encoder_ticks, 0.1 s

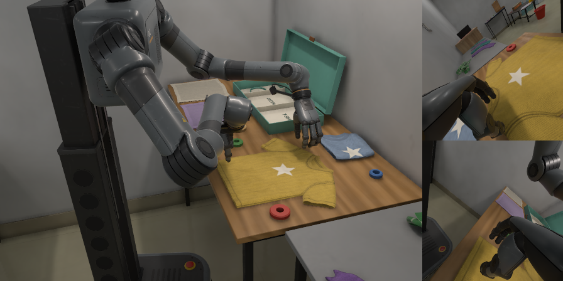R joints 32 44 -72 125 57 -55 -26, 311 39 65, 1 0 -100, -25 97 0, 52, tips 17 13 124, 27 81 124, 6 81 125, -16 82 121. L joints 29 29 -30 86 65 -69 -46, 578 104 63, 0 -1 -100, -25 97 0, 52, tips 17 -13 124, 27 -81 125, 6 -81 125, -16 -81 121. Torso joints 721. Base. Camera 298 -1072 725, -2 88 -48, 100 0 -5
2416,2544,1224,3474,2702,1424,1753,52,17,13,124,27,81,124,6,81,125,-16,82,121,2374,2374,1701,3024,2792,1258,1519,52,17,-13,124,27,-81,125,6,-81,125,-16,-81,121,721,0,0,2048

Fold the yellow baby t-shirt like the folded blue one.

2408,2546,1218,3464,2698,1436,1741,52,17,12,124,27,81,125,6,81,125,-16,81,121,2372,2367,1695,3009,2789,1269,1508,52,17,-12,124,27,-81,125,6,-81,125,-16,-81,121,721,0,0,2048
